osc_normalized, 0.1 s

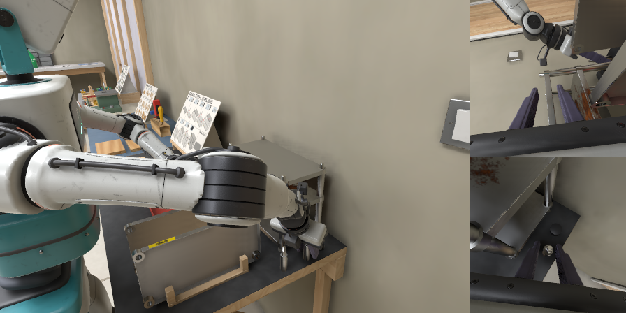R 633 -193 26, 46 24 -86, 45 -89 0, 34. L 547 -59 227, 69 -72 0, 0 0 -100, 41. Base. Camera 192 -678 582, 39 84 -38, 89 -44 -5

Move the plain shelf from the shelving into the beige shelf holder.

[-0.007, 0.002, 0.006, 0.000, 0.000, 0.000, 0.47, 0.000, 0.000, 0.000, 0.000, 0.000, 0.000, 0.36, 0.000, 0.000, 0.000]
